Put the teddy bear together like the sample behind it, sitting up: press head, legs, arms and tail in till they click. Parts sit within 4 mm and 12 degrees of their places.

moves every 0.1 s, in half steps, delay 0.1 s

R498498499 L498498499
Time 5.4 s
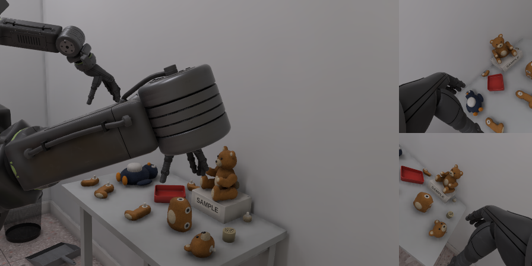C514 R492574448500600500574500568081t513490603i518589604m503590605r489590602l476588586e495518359 L427549533500600500426500432081t513510603i518411604m503410605r489410602l476412586e334503509

R498494499 L498494499
R498480499e502482501 L498480499e503482500
R498462499e500464500 L498462499e503464500
R500444497e500450500 L497442497e503448500
R498434496e500442500 L497434497e503442500
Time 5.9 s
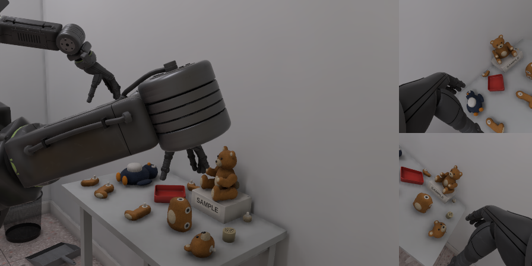C514 R492571448500600500574500568081t513490603i518589604m503590605r489590602l476588586e495516359 L427546533500600500426500432081t513510603i518411604m503410605r489410602l476412586e334501509

R498434496e500440500 L498432496e503440500
R498436499e499440502 L500436497e503440500
R498442499e500444503 L500442497e503442500
R498454499e502448504 L498456499e503446503
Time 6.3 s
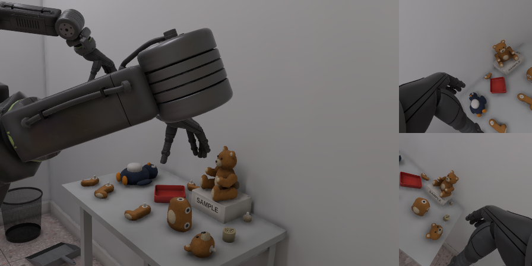C514 R492561448500600500574500568081t513490603i518589604m503590605r489590602l476588586e495507359 L427536533500600500426500432081t513510603i518411604m503410605r489410602l476412586e334491509

R498472499e502464504 L498472499e502462504
hold
hold
hold
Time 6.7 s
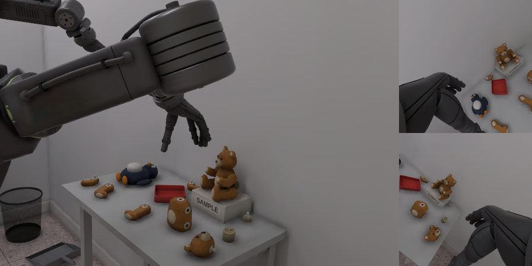C514 R492555448500600500574500568081t513490603i518589604m503590605r489590602l476588586e495500359 L427531533500600500426500432081t513510603i518411604m503410605r489410602l476412586e334485509

hold
hold
Lt500503499i500496498m500498499
Lt500510495i500489494m500492496r500495498l500498499
Lt499516491i500483490m500488493r500488493l499492495
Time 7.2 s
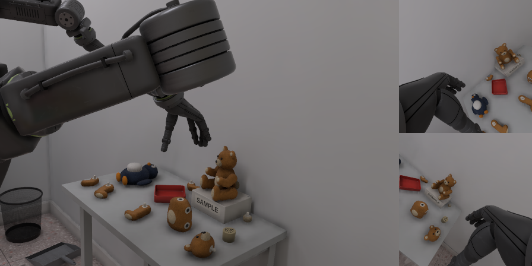C514 R492555448500600500574500568081t513490603i518589604m503590605r489590602l476588586e495500359 L427530533500600500426500432081t513512603i518410604m503409605r489410602l476412586e334484509

Lt499516488i500482487m500483488r500486491l499489491
Lt498511491i500487489r500486489l498485486
Lt499506494i500496495m500491493
Li500497497r500494495
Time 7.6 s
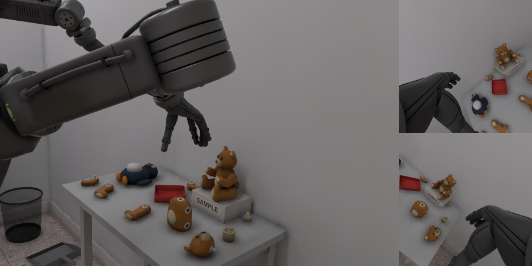C514 R492555448500600500574500568081t513490603i518589604m503590605r489590602l476588586e495500359 L427530533500600500426500432081t511530591i518392592m503392593r489393591l475399575e334484509

Ll499497496
Lt502500499
Rt500497499i500504498m500502499 Ll500499499
Rt500490495i500512494m500508496r500505498l500502499
Rt499484491i500516491m500512493r500509495l499508495
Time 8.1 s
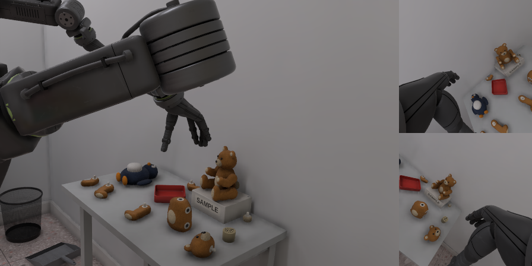C514 R492555448500600500574500568081t512489603i518590604m503590605r489590602l476588586e495500359 L427530533500600500426500432081t513531589i518390590m503389591r489389588l474395570e334484509

Rt498484488i500517489m500517488r500516489l499511491
Rt500489490i500513489r500516488l498515486
Ri500506494m500509493
Ri500504495r500506495
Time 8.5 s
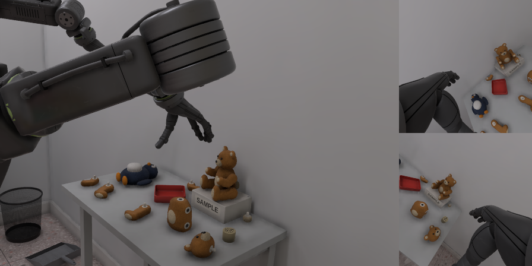C514 R492555448500600500574500568081t511471592i518606595m503607594r489605592l475598578e495500359 L427530533500600500426500432081t513531589i518390590m503389591r489389588l474395570e334484509

Rr500502498l499503496
Ri500502498 L497500497
R500500503504500498500l500501499 L493506499500496497500
R502500507507500498500t500503503i500495504m500496503r500497503l501497504 L483514502499492494500t500497503i500505503m500504503r500503503l501503504
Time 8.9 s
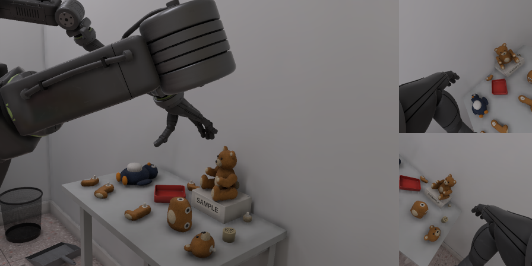C514 R492555448500600500574500568081t512469589i518610590m503611591r489611588l474605570e495500359 L427530533500600500426500432081t513531589i518390590m503389591r489389588l474395570e334484509

R506500515514498496500t500504505i500494505m500494505r500495504l502495505 L469530506499482489500t500492508i500510508m500510508r500509507l502507508
R511500522521496494500t500504504i500494504r500495504l502496505 L453544510496474483500t500489509i500512509m500512509r500512509l502510510
R513502529526494493500i500494504m500495504r500495504l501496504 L435562516494466479500i500512508m500513508r500513509l501511510
R515504533530494491500t500502501i500494504m500494504r500495504 L424576520490460474500t500494503i500507504m500506503r500505503l500504504
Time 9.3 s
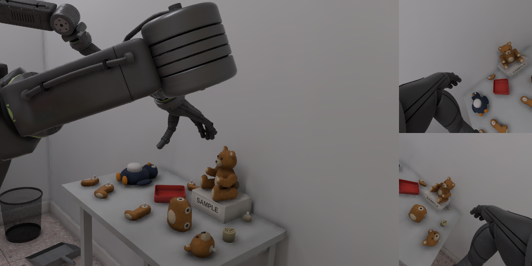C514 R493556451502600506573495568081t512473593i518604594m503606595r489607591l476601575e495501359 L424534534505600499432503427081t513524595i518399597m503398598r489397595l476401577e330487509

R515504535530494491500t500502501m500494504r500495504l500496504 L418586524489456473500t500496502i500505503m500505503r500506503l500505503
R514504537532492490500t500503502i500496503m500494503r500495504l500496503 L421588523486456473500t500495503
R514504537530490491500t500503502i500496503m500495503r500495503l500496504 L428586524486460476500t500497502i500501500m500499500r500503502
R515506535530488491500t500503502i500495503m500495503r500494503l500495504 L438584522487464479500t500494502i500508503m500504501
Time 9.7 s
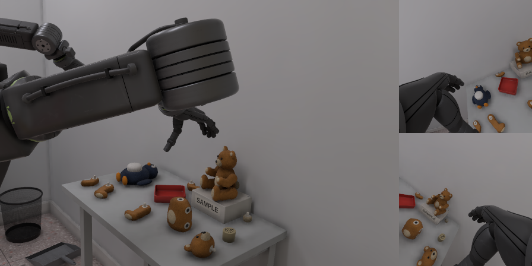C514 R496556457506597522570481569081t512475595i518599599m503599600r489601596l476596579e497505358 L412547538520598496451507413081t513517600i518407602m503406603r489406600l476409583e316503511

R513504534529488493500t500503503i500494504m500496503r500494503l500495504 L451582519484468482500t500504498i500501500m500502501
R513504534529486493500t500504503i500494503m500495503 L462584515483472483500t500499500i500498499m501500500e475680490
R513504534528486492500t500505502i500493503m500495502r500496502l501494504 L474592515480474483500t500485503i500504501m500503500
R513506534528484492500t500505502i500494502m500495501r500496502 L486602514478474482500t500498501i500499500m500500501
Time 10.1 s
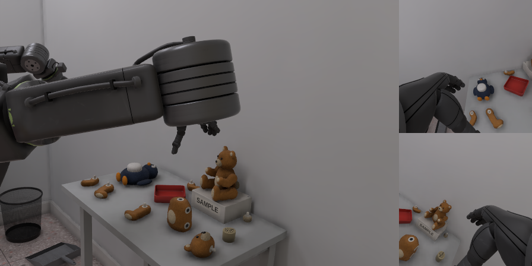C514 R498557464508592537564467569081t513480598i517592603m503593604r490594600l476591584e499511358 L404560541532594493468504405081t513516600i518409603m504407603r489407601l476410583e307531511

R513506534526482490500t500505503m500495501e508530506 L503610513474474481500t500493502i500503501m500503501
R512506533525480492500t500504503r500497501l500497502 L521614509474478481500t500483502i500509502m500506501e514562493
R510506534523476491500t500505503i500494501m500494501r500494501l500497502 L543608504473482483500t500505499i500497499m500499500e534570502
R509506536522476492500t500507502i500493500m500495500r500494500l500496502 L564600498474488484500
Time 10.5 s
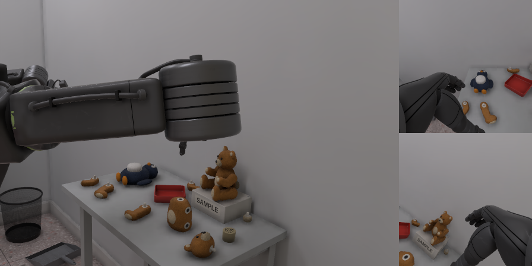C514 R500557470508586551556454569081t512486602i517586605m503587605r490590602l477585587e500516359 L404576543543589486481493402078t513503604i517414604m504411604r489407601l476410583e307547509

R511506537520474491500t500506502i500494500m500495500r500495500l500496502 L586588490477494487500i500493498
R509506536519472490500t500504502i500496500m500496500r500495500l500496502 L603578481479500488500
R509506536516470490500t500508501i500494500m500495500r500495500l500496502 L618568476481506492500
R506506536513468490500t500506500m500495500r500495500l500496502 L629558466482510493500
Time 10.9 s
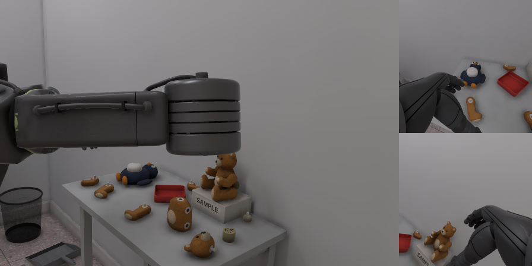C514 R502558477504579561544444570075t512492604i517579605m503581605r490582602l477580590e501521360 L416592543551583476486481403081t513513602i518408603m504408604r489407601l476410583e317563509

R505506535510468490500t500504500i500495500m500495500r500495500l500496501 L635546461485512493500
R503506534508468491500t500503500i500495500m500495500r500495500l500495501 L639538457488514493500
R502506533503468490500t500505500i500495500m500495500r500495500l500496500 L640528452489516494500
R500504531500468490500t500504500i500495500m500495500r500495500l500499499 L640522447494520495500
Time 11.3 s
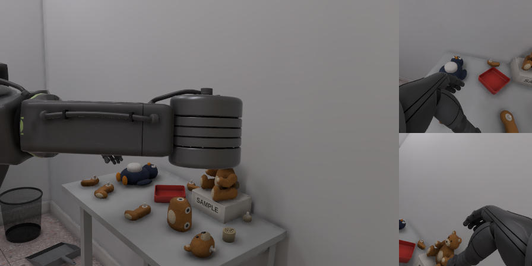C514 R503559483497576565528438573062t513499605i517572605m503575605r490576602l477572592e502526364 L436600538552578466479473406081t513514602i518408603m504408604r489407601l476410583e337576509

R497502532499466489500t500504500i500495500m500495500r500495500l499501499 L638516440495522496500
R496502533496466489500t500504500i500495500m500495500r500495500l499502498 L636512436498524496500
R493502533492466488500t500504500i500495500m500495500r500495500 L632506430501526496500
R491502534485466487500t500504500i500495500m500495500r500495500 L631504426502528494500
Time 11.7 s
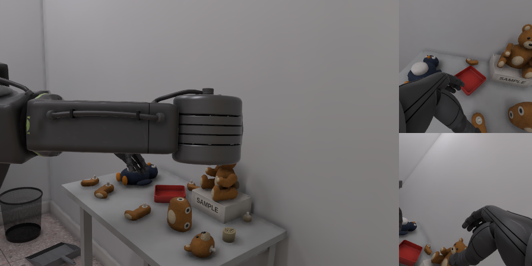C514 R503560488489576564510437577050t513504605i517565605m504568605r490570602l477569593e502526370 L458604529549575457468470410081t513514602i518408603m504408604r489407601l476410583e357581508

R488502534480466486500t500504500i500495500m500495500r500495500l500498499 L626504419505530494500
R485502534474468484500t500504500i500495500m500495500r500495500l500495500 L621504413508532494500e608490472
R481502533470468483500t500505500i500495500m500495500r500495500l500494500 L614508405512534495500
R479502532464470481500t500505500i500495500m500495500r500495500l500494500 L607510399515536494500
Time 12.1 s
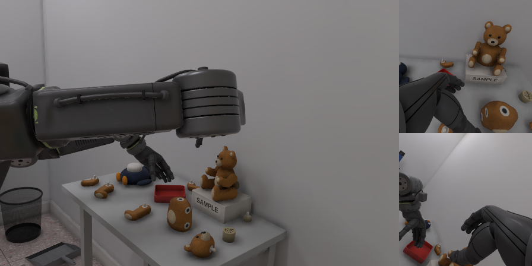C514 R501561494484583554491444583039t513509605i517559605m504562605r490563602l477567591e501519380 L479605516544575451453472416081t513514602i518408603m504408604r489407601l476410583e375582504

R475502531460474480500t500505500i500495500m500495500r500495500l500494500 L596516390518538494500
R470500530458476479500t500505500i500495500m500495500r500495500l500494500 L585524384522538492500
R467500527455482479500t500506500i500495500m500495500r500495500l500495500e447442596 L572534378525540492500
R467500525454486478500t500506500i500495500m500495500r500495500l500495500e446456591 L558544376528540492500
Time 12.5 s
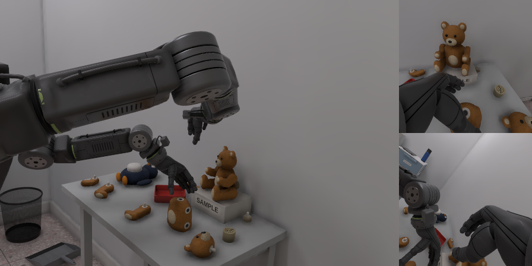C514 R498563498486593534473464589027t513515605i517553605m504556605r490557602l477560591e496507395 L495608500536579450436481425081t513514602i518408603m504408604r489407601l476410583e389580497

R469502519455490479500t500506500i500495500m500495500r500495500l500495500e448468582 L542548382528538492500
R472502516461494481500t500506500i500495500m500495500r500495500l500495500e454480568 L530548398526532490500
R478500511471496484500t500506500i500494500m500494500r500495500l500495500e465488552 L519540420521524494500
R481500508479498488500t500506500i500495500m500494500r500495500l500495500e475496539 L510530444515518494500
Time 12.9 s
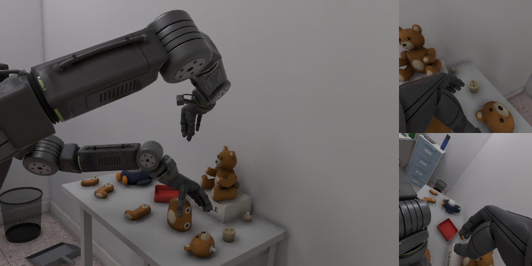C514 R493563501495599510464489592014t513522605i517547606m504550606r490551602l477553591e488501407 L504615482529584455422494438081t513514602i518408603m504408604r489407601l476410583e396581490

Rt500506500m500494500r500495500l500495500 L504516467
Rt500506500r500495500l500495500 L500508484
Rt500506500r500496500l500495500
Rt500506500
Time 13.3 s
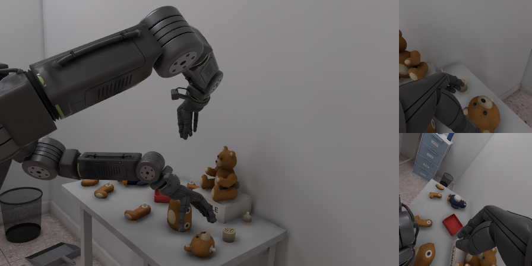C514 R491564502500600500463500593001t513529605i517542606m504543606r490545602l476547592e485499411 L505619475528587459417500444081t513514602i518408603m504408604r489407601l476410583e397583486

Rt500504499i500499499
Rt501513495i500493497m500497498
Rt503525488i499486494m500493496
Rt502517492i499490496m500496497
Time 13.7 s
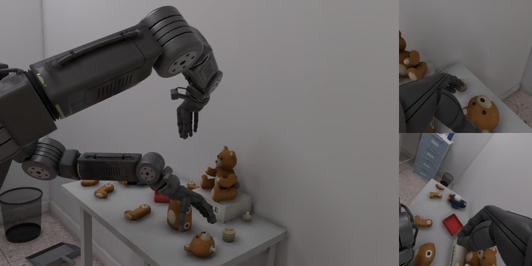C514 R491564502500600500462500593000t513534604i518542605m504541605r490542602l476544592e484499412 L505619474528587458417500444081t513514602i518408603m504408604r489407601l476410583e397583486

R497498497t501505498i499495498m500499499 L496496499
R494498498t501499500i500497499m501500500
hold
Ri500497499
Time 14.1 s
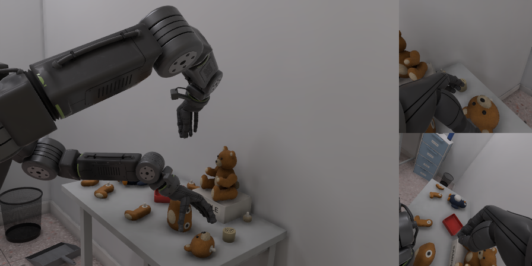C514 R491564502500600500462500593000t512536604i518543606m503541604r490542602l476544592e484499411 L505619474528587458417500444081t513514602i518408603m504408604r489407601l476410583e397583486

hold
hold
Ri500498499 L499506494
L503514490
L508526484
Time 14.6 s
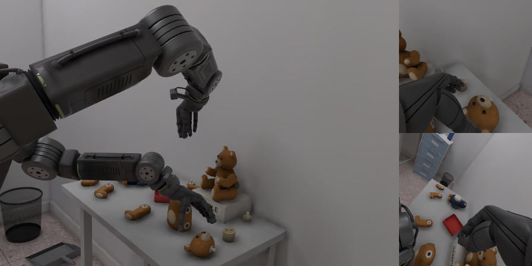C514 R491564502500600500462500593000t512535604i518542605m504541605r490542602l476544592e484499411 L505620474528587458417500444081t513514602i518408603m504408604r489407601l476410583e397583486

L512534479
L512540476
L512544476e524492481
L511538478e523488488
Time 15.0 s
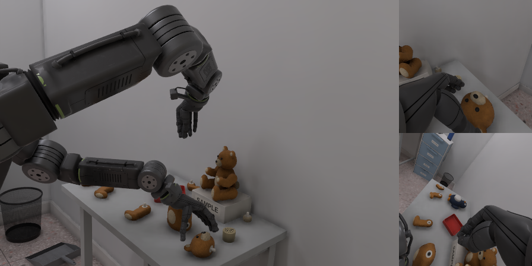C514 R491564502500600500462500593000t512535604i518543605m504541605r490542602l476544592e484499411 L507625471528587458417500445081t513514602i518408603m504408604r489407601l476410583e399583483

L508530484t500497501i500502501m500503501r500503501l500502502e522486492
L505520488t500492503i500508503m500509501r500509501l500506505e517488496
L502510494t500489503i500511503m500512501r500512501l501508505e513488500
L500504497t500490501m500511500r500511501l501507504e509492502
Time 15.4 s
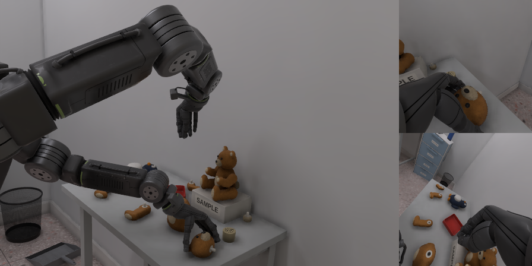C514 R491564502500600500462500593000t512535604i518543605m504541605r490542602l476544592e484499411 L509630469528587458417500444081t513509604i517413605m504414605r490413602l476413586e402582481

Lt500493500i500509500m500512500r500512500l500505502
Ri499497499 Lt499495500i500510500m500501500r500505500l500503502
R498498499 Lt500492501i500501500m500501500r500503500l500505502
Lt501473500i500507501m500506500
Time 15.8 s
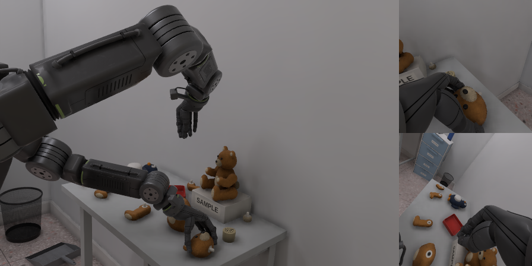C514 R491564502500600500462500593000t512535604i518543605m504541605r490542602l476544592e484499411 L509631468528587458417500444067t513502604i518424605m504422605r490425602l477420590e403581482

Lt503458494i499517500m500512499
L498496499t503455491i499523500m500515499r500507500
R498506499 L498488499502502501500t502457490i499525499m500518498l500501501
R497516497e507518504 L497474500503504500500i499526498m501518498l500502501
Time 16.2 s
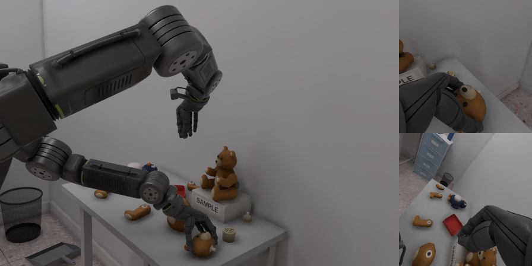C514 R491564502500600500462500593000t512535604i518543605m504541605r490542602l476544592e484499411 L509631468528587458417500444062t514496605i518422606m503421605r489425602l477423591e403581482

R497532497e513530503 L497454503511508499500t501457489r501507500
R497546497e519544505 L498436506521516497500
R498562499e522556505 L497424510536526494500
R498572499500500500500 L493418512548536492500
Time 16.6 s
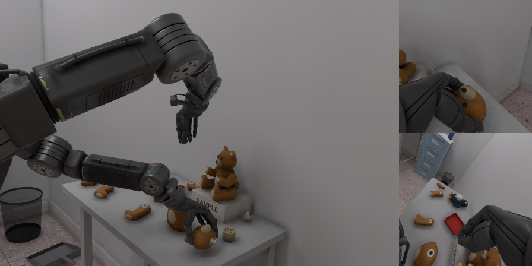C514 R491569501500600500462500593000t512535604i518543605m504541605r490542602l476544592e486502411 L509624469526589463414505449062t514497605i517423606m502421605r489426602l477425592e402580484

R498570499 L487418513559544491500
R497560497 L478424511566548492500
R497544497 L469434506570550493500
R497528497 L460442501572552494500t500456489i499524498
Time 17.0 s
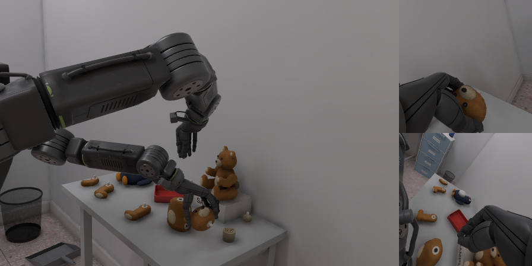C514 R491580501500600500462500593000t512535604i518543605m504541605r490542602l476544592e489510412 L507612472525596487406521474062t514497605i517423606m503421605r489426602l477425592e401574492

R497516497 L453452500573552496500
L449460499574552498500e482454553
L446468502575550500500e482452550
L445476507576550503500e483448549
